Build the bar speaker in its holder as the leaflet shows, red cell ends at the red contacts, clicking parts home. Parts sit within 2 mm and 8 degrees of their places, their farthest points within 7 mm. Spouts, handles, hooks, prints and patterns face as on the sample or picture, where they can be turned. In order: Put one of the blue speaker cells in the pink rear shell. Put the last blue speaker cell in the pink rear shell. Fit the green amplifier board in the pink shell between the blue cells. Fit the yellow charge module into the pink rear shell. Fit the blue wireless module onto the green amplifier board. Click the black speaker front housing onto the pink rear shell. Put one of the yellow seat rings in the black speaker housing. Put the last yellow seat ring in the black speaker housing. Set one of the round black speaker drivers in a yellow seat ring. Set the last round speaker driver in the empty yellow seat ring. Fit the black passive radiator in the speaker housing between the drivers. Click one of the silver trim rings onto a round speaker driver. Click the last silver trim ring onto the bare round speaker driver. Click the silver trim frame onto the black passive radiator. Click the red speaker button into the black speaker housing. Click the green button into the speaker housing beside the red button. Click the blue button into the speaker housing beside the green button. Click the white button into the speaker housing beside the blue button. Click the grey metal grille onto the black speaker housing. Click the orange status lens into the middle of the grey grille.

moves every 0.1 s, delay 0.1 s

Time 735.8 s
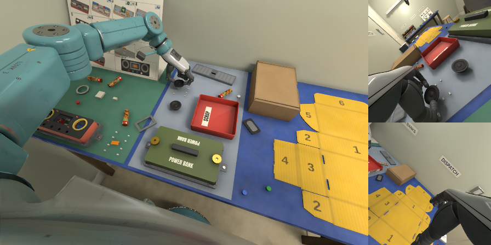C557 R625540250500600500530500595096t515488623i521606624m504606625e627550186 L494611368500600497404501529024t516480607i517428608m506455563e435548321 E518557

hold
L499488500e497490501
L497475499e491483501
L488465495500501500500e478479499
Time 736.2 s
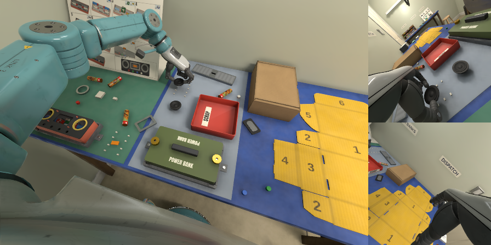C557 R625540250500600500530500595096t515488623i521606624m504606625e627550186 L494608368500600497404501529024t516480607i517428608m506455563e435547321 E518557

L476465490e466480496
L461475486500502500500e454486491
L451487482500504499500e450491486
L446496480499504500500
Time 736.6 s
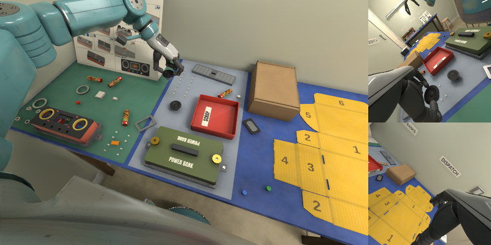C557 R625540250500600500530500595096t515488623i521606624m504606625e627550186 L481596363500600497405500531024t516480607i517428608m506455563e421538320 E518557

L445499479499504500500
L445500479499504500500
L446500479499504500500
L446501479500504500500e464497474
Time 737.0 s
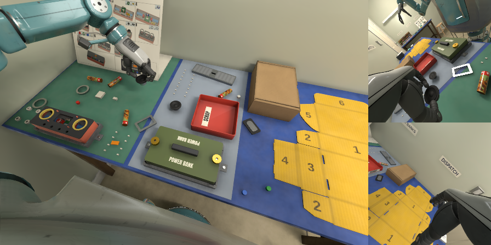C557 R625540250500600500530500595096t515488623i521606624m504606625e627550186 L459595354500600497407501536024t516480607i517428608m506455563e401538311 E518557

L446501479500504500500
L445500480499504500500
L445500480499504501500
L446500479500504501500
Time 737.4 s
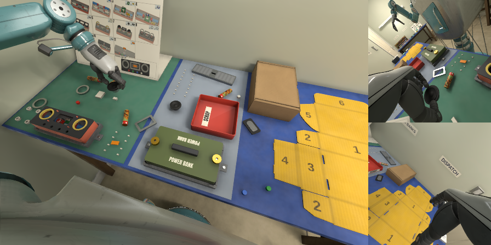C557 R625540250500600500530500595096t515488623i521606624m504606625e627550186 L435595345500600497409501542024t516480607i517428608m506455563e387537299 E518557

L446500479500504500500
L446500480499503500500
L446500480499503500500
L446500480500504501500
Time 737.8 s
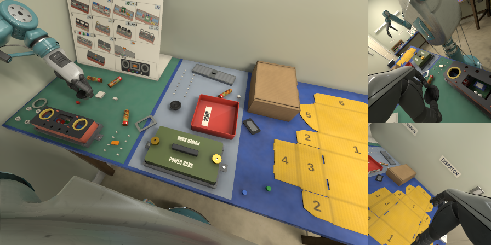C557 R625540250500600500530500595096t515488623i521606624m504606625e627550186 L413595336500600497411501546024t516480607i517428608m506455563e378538286 E518557

L448500480500504501500
L453502482500503501500
L459503485500503500500
L466506488
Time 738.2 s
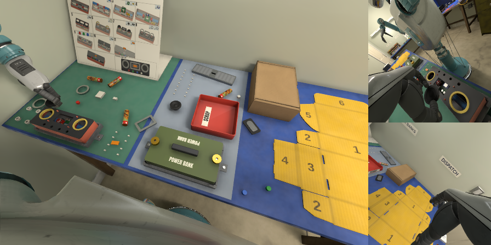C557 R625540250500600500530500595096t515488623i521606624m504606625e627550186 L392596328500600498414501551024t516480607i517428608m506455563e373538277 E518557

L475509491499502501500
L485512494
L494512498
L499507500
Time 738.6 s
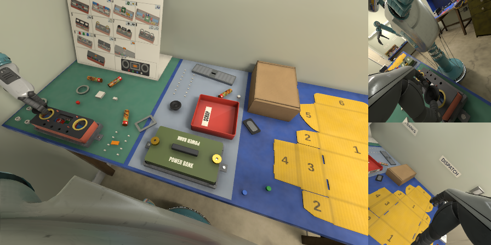C557 R625540250500600500530500595096t515488623i521606624m504606625e627550186 L382600324499600497415501553024t516480607i517428608m506455563e372538275 E518557

L500502500
hold
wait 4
L500505500
L500509500500500499500
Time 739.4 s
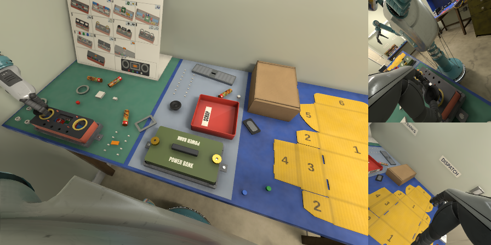C557 R625540250500600500530500595096t515488623i521606624m504606625e627550186 L382601324499600497415501553024t516480607i517428608m506455563e372538275 E518557

L500511500
L500509500
L500506500
L500504500
